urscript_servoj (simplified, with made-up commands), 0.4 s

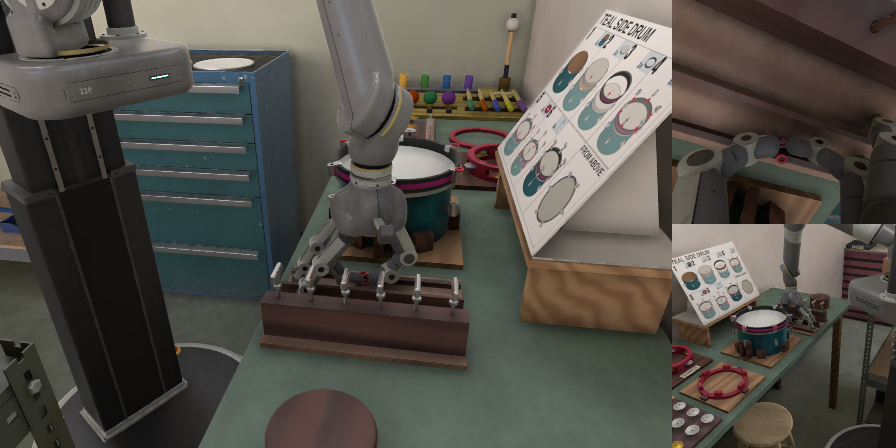R joints -45 61 -31 103 42 40 102, 548 171 14, -2 -3 -100, -65 -76 4, 7, tips 0 -17 158, 30 108 170, 0 13 160, -30 105 172. Torso joints 891. Base. Camera 954 -342 468, -59 65 -47, 75 66 -2
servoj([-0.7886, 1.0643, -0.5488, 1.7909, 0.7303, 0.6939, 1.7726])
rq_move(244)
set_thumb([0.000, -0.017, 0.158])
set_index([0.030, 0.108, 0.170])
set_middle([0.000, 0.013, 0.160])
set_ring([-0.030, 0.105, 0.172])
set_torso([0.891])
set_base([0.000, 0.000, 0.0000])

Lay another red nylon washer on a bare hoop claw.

servoj([-0.8080, 1.0159, -0.5759, 1.8154, 0.6973, 0.7234, 1.7785])
rq_move(255)
set_thumb([0.000, -0.014, 0.157])
set_index([0.030, 0.109, 0.169])
set_middle([0.000, 0.009, 0.158])
set_ring([-0.030, 0.109, 0.169])
set_base([0.000, 0.000, 0.0001])
